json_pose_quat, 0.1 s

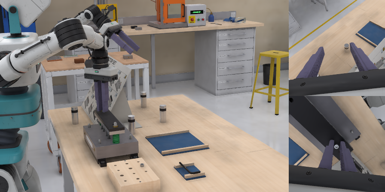R 386 -118 145, 0 -1 -100, -75 66 0, 17. L 556 192 322, 67 -37 -64, -48 -88 0, 72. Base. Camera 307 -1744 636, 14 95 -27, 99 -16 -3
{"right": {"position": [0.386, -0.118, 0.145], "rotation": [0.003, 0.411, -0.911, 0.002], "gripper": 0.017}, "left": {"position": [0.556, 0.192, 0.322], "rotation": [0.106, 0.878, -0.223, 0.411], "gripper": 0.072}, "base": [0.000, 0.000, 0.000]}

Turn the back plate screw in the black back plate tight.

{"right": {"position": [0.387, -0.119, 0.145], "rotation": [0.002, 0.609, -0.793, 0.002]}, "left": {"rotation": [0.106, 0.877, -0.224, 0.411]}}
